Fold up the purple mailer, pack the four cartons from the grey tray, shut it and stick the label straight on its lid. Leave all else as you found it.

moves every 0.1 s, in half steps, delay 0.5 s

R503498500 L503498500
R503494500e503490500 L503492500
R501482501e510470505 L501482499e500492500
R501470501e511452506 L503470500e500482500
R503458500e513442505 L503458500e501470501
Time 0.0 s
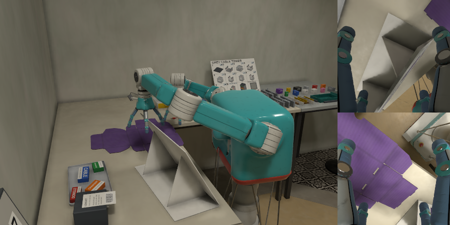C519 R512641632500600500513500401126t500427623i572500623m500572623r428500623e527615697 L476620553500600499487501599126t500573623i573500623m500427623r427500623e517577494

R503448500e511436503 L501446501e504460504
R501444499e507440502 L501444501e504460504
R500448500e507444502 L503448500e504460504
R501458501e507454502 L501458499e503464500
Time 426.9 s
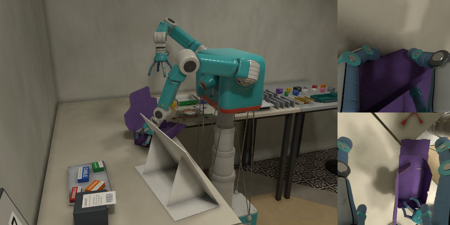C519 R487595704500600500532500405126t500424621i576500622m500576621r424500621e498531775 L467665615453584527413461469058t500535623i534500624m500464624r466500623e523554589

L504476499e509494484
L502492499501500498500e502500492
hold
hold
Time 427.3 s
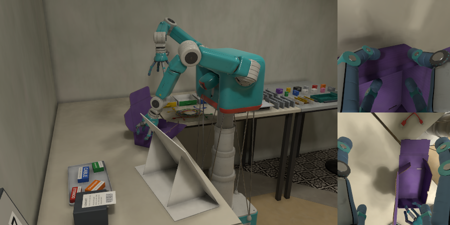C519 R487595704500600500532500405126t500424621i576500622m500576621r424500621e498531775 L469657614463591520410471468056t500535623i534500624m500465623r466500623e526547588

hold
L508452500501492498500t500505500i506500500m500495500r495500500e518470488
L517410498501482496500e539440478
L533408494504464495500r495500500e545430487
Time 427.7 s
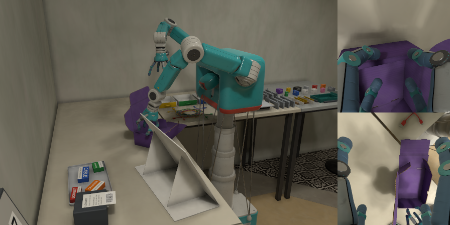C519 R487595703500600500532500405126t500424621i576500622m500576621r424500621e498531775 L471651613470594516408476469056t500535623i534500624m500465623r466500623e528543586

L545428494507448491500e542436499
L548442492507442489500e537446502
L548452492508442488500e536456497
L548456492508442488500e536464489
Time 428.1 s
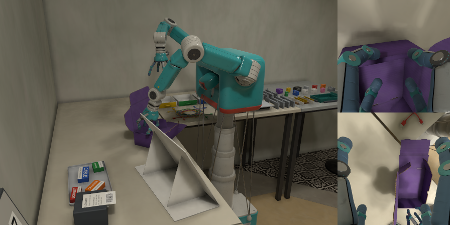C519 R487595703500600500532500405126t500424621i576500622m500576621r424500621e498531775 L471647613470594516409477467058t500536623i535500624m500465623r465500623e529541585

L550456493505442489500e536472481
L550454493505442489500e537476473
L547454494507442489500e536484466
L548456492507440489500e535490462
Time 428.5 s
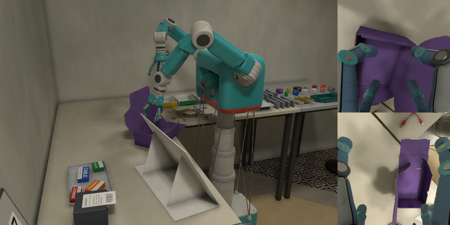C519 R487595704500600500532500405126t500424621i576500622m500576621r424500621e498531775 L481629611471595508428484432065t500540623i540500624m500461623r461500623e541524584

L548456492508440488500e535494462
L548454492508442488500e535494464
L548456492505442489500e537490473
L548456492505442489500e539482486
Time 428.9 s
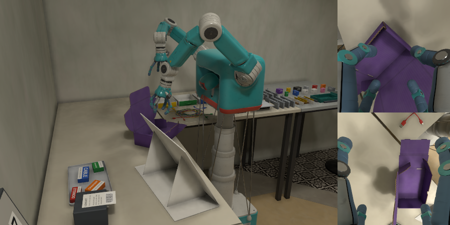C519 R488594704500600500532500405126t500424621i576500622m500576621r424500621e498531775 L491620609477597501463492407066t500540623i540500624m500461623r460500623e550518578

L550456493507442489500e542484483
L550454493507442489500e542490476
L548456490507442489500e540496474
L548456490507442489500e540498474
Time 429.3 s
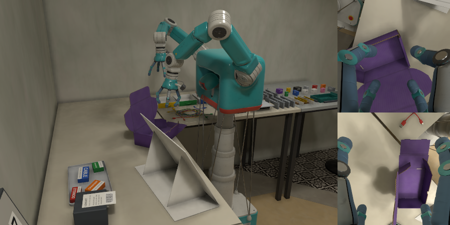C519 R487595703500600500532500405126t500424621i576500622m500576621r424500621e498531775 L502610607485599498508499400066t500540623i540500624m500461623r460500623e558516571

L544458491505446489500e538502475
L528472495504466493500e521504483
hold
hold
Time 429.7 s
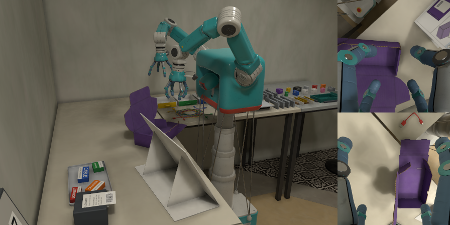C519 R488595703500600500532500405126t500424621i576500622m500576621r424500621e498531775 L513601605494600498550501414066t500540623i540500624m500461623r460500623e567513566

hold
hold
hold
hold
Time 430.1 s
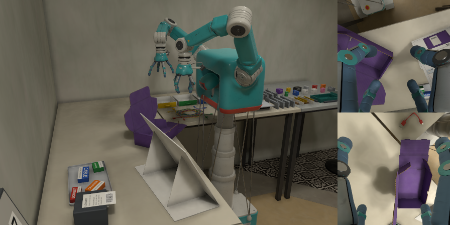C519 R488594703500600500532500405126t500424621i576500622m500576621r424500621e498531775 L520594604500600500575500434066t500540623i540500624m500461623r460500623e573514562

Rt500501501i499500501r501500501
Rt500502501i498500501m500498501r502500501
Rt500503502m500497502r503500502
Ri498500501
Rr502500501
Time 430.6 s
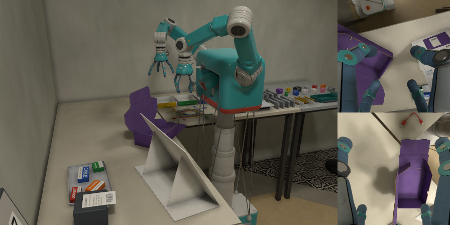C519 R488595704500600500532500405126t500424621i576500622m500576621r424500621e498531775 L520594604500600500575500434066t500540623i540500624m500461623r460500623e573514562

hold
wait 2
B497500500
B488500500
B475500500
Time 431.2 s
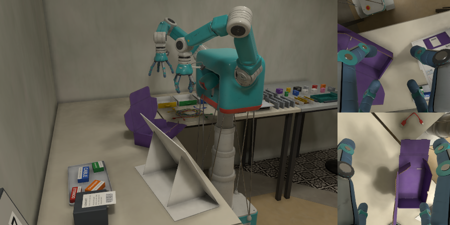C519 R488595703500600500532500405126t500427624i573500623m500573623r427500623e498531775 L520594604500600500575500434066t500540623i540500624m500461623r460500623e573514562

B463500500
B454500500
B446500500
B441500500
B439500500
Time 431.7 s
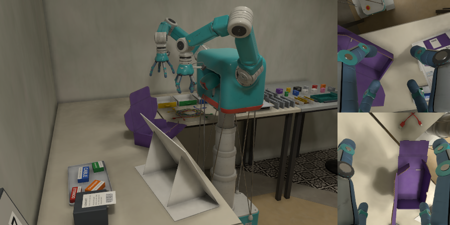C519 R492595705501600500532500405126t500427624i573500623m500573623r427500623e504531777 L525595605501600501575500434066t500540623i540500624m500461623r460500623e578514564

B440500500
B444500500
B451500500
B461500500
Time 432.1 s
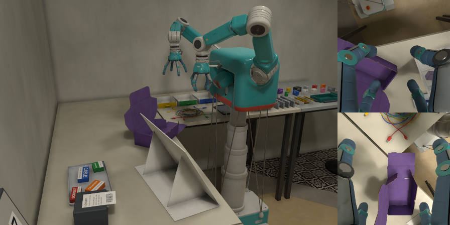C519 R515595713500600500532500405126t500427624i573500623m500573623r427500623e526531784 L547594613500600500575500434066t500540623i540500624m500461623r460500623e600514571

B474500500
B487500500
B497500502
B503500507
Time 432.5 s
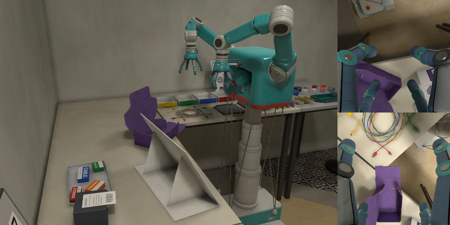C519 R538594721500600500532500405126t500427624i573500623m500573623r427500623e549531792 L571594621500600500575500434066t500540623i540500624m500461623r460500623e623514579

B507500514
B510501522
B513501528
R501498498 B517502532
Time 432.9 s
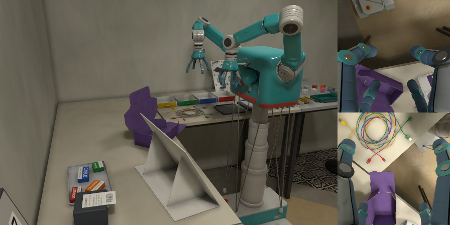C519 R545594723500600500532500405126t500427624i573500623m500573623r427500623e555531794 L578594623500600500575500434066t500540623i540500624m500461623r460500623e630514581

L499500497 B520503537
B522504542
B525505543
B527507541
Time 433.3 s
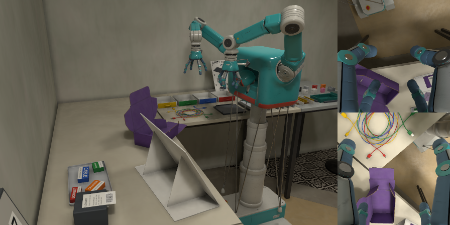C519 R540594716500600500537500407126t500427624i573500623m500573623r427500623e546531788 L578594619500600500579500438066t500540623i540500624m500461623r460500623e633514580

B529508541
R499498497 B532509544
B534511547
B536512551
